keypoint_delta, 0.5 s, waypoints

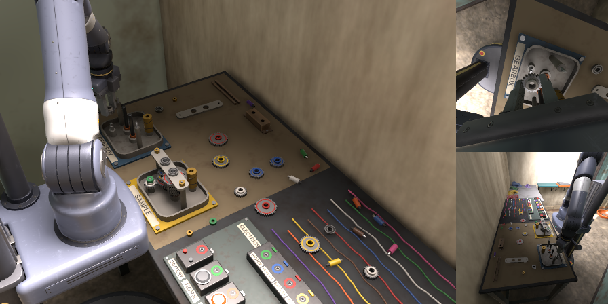R -347 824 1117, 0 100 0, 39 0 92, 31. Base. Camera 939, 1 67 75, 100 -1 0

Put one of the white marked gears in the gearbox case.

R496532498512500528488500471 B500500500
